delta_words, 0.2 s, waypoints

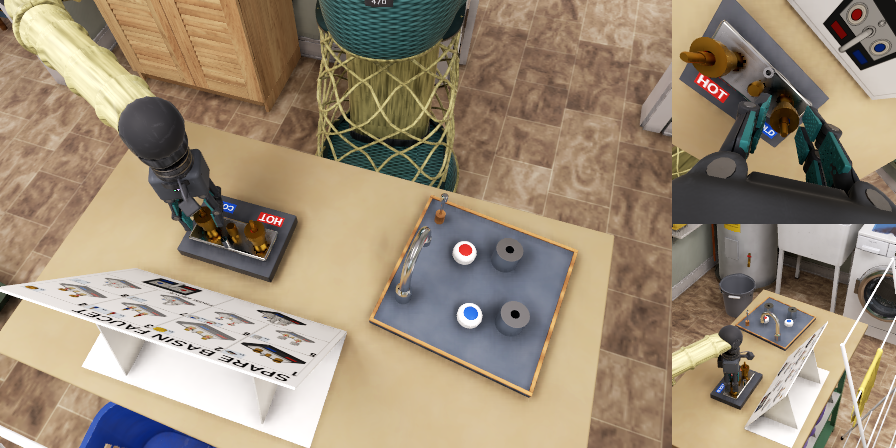R -293 747 453, 0 100 0, -99 0 -12, 44. Camera 834, -6 87 49, 100 7 0

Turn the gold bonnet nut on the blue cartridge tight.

R right 0 ccw 25
